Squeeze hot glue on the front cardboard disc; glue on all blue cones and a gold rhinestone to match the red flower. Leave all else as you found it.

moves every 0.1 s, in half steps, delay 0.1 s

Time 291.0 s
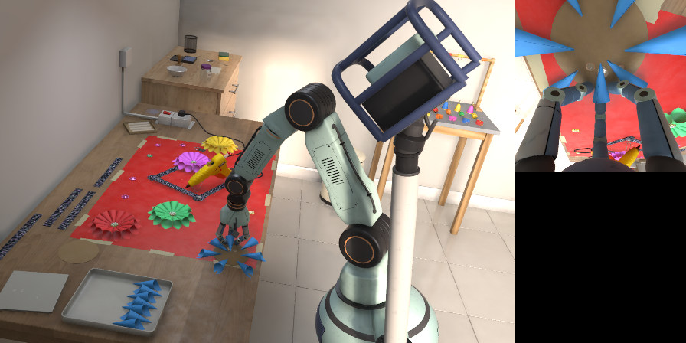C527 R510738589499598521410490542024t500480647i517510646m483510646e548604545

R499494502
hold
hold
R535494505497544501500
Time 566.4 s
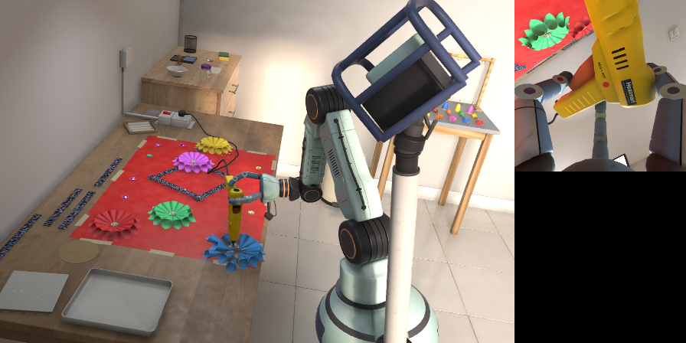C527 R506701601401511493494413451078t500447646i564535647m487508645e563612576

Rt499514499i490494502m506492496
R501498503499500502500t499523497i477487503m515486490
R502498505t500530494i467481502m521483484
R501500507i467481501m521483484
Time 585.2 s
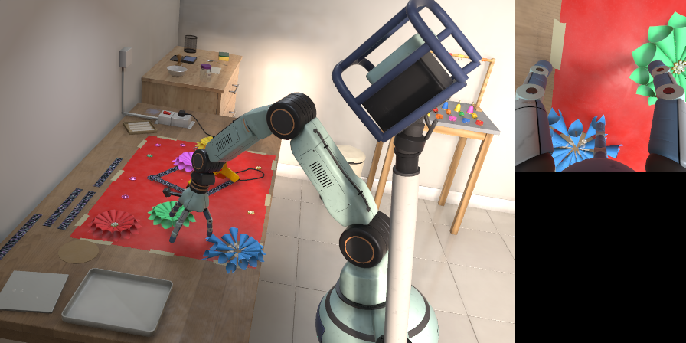C527 R473735589480598497535510593142t500418647i571541647m430541646e537614552

R527500487
R529500488
R528500490
R523500490
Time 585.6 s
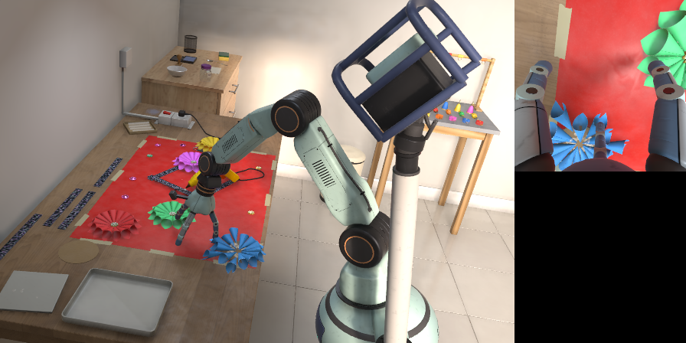C527 R479735586479598497535510593142t500418647i571541647m430541646e540611551

R516500491
R510498496
R503488499
R496476509
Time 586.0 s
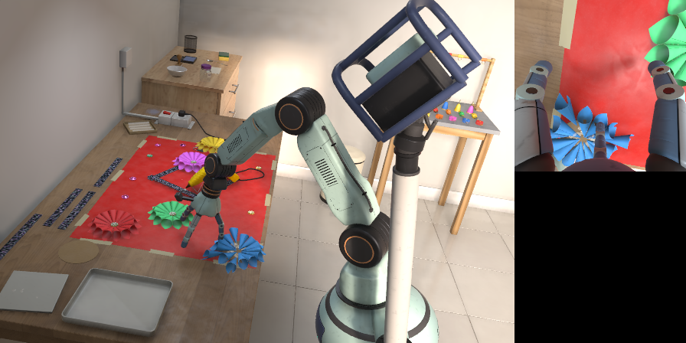C527 R482734585479598497535510593142t500418647i571541647m430541646e542609550

R513476542
R534482578
R542494594
R542506588
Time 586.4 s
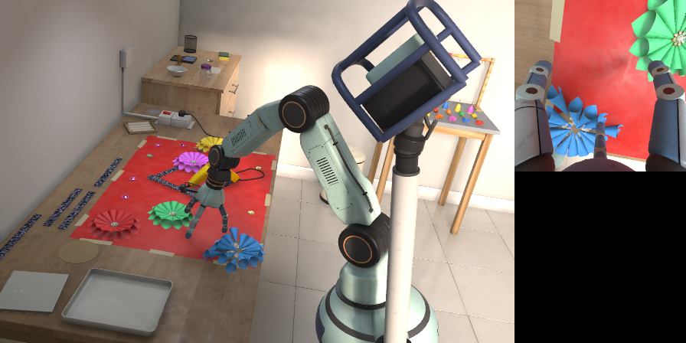C527 R486730597479598497535511593142t500418647i571541647m430541646e545609555

R526516549
R511522511
R502520490
R501514486
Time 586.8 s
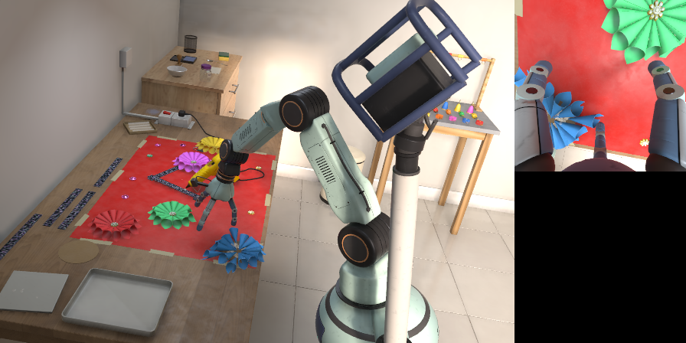C527 R491733605479598497535511593142t500418647i571541647m430541646e545612559

R505508483
R506502479
R507500473
R506500470
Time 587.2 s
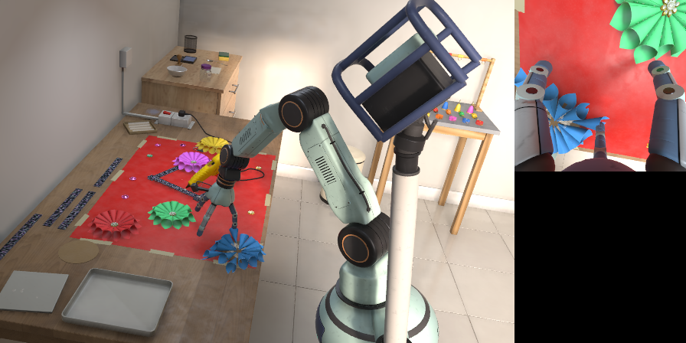C527 R492735601479598497535510593142t500418647i571541647m430541646e545610557

R505500472
R505500476
R505500483
R502496490
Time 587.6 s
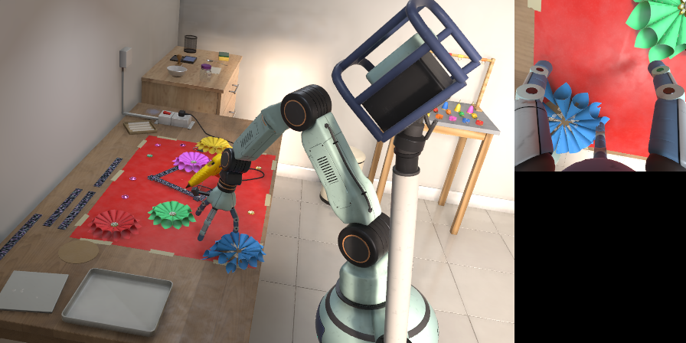C527 R493735595479598497535510593142t500418647i571541647m430541646e546608554

R501486498
R500478506
R500482506
R499494502
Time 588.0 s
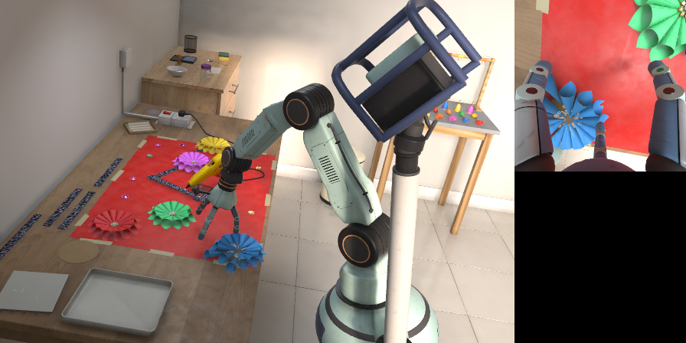C527 R493732595479598497535510593142t500418647i571541647m430541646e547607553

hold
hold
R500490500
R500480500
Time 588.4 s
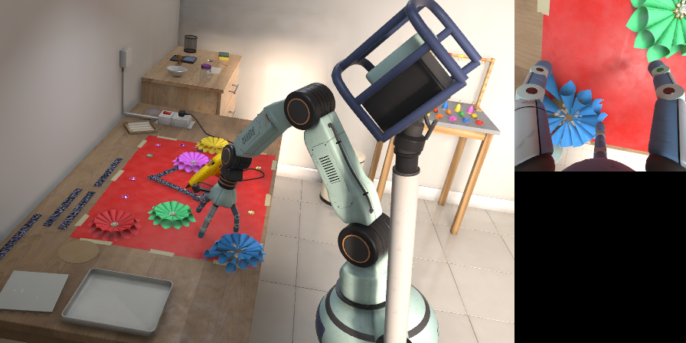C527 R493731595480598497535510593142t500418647i571541647m430541646e548607553

R500472500
R500472500
R500482500
hold
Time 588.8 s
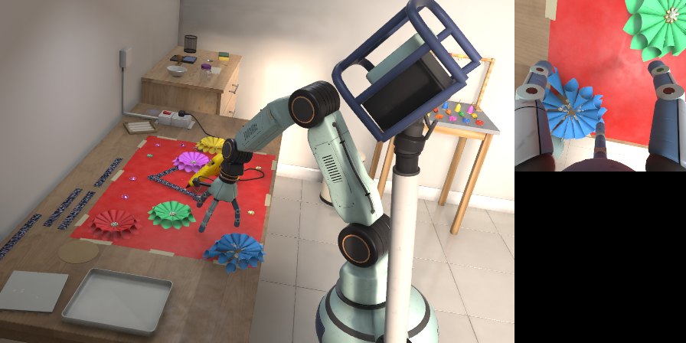C527 R493725595479598497535510593142t500418647i571541647m430541646e550604551

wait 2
Rt500496498i505503498m502499501
Rt500498498i505503497m506496502
Rt500498499
Rt500501500i502501498m506496502
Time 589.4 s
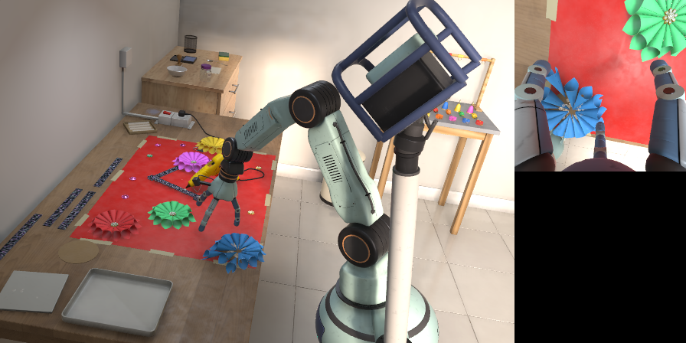C527 R493725595479598497535510593142t500416645i575543645m433539647e550604551

Rt500503501i503502498m506497502
Rt500502501m506497502
Ri502501499m507497502
Rt500501500m506496501
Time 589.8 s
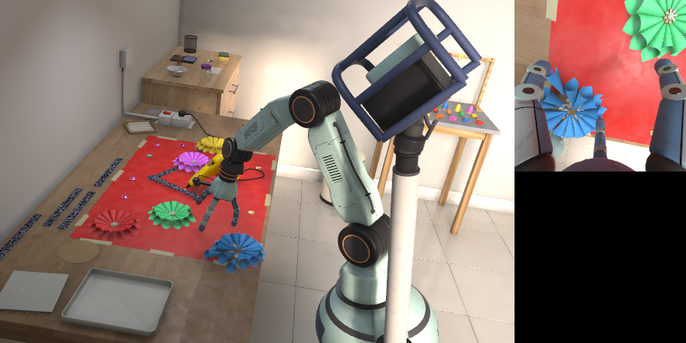C527 R493725595479598497535510593142t500418646i577545643m439535650e550604551

Rt500501500m506496502
Rm506496501
Rt500501500m506496501
Rt500502500m507496501
